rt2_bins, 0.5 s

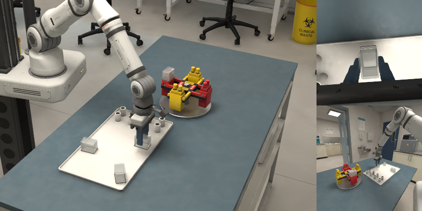R 567 -295 61, 0 0 -100, -19 -98 0, 35. Base. Camera 920 -1674 1093, -18 83 -53, 97 23 3

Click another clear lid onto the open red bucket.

0 161 190 173 136 130 196 255 128 128 128
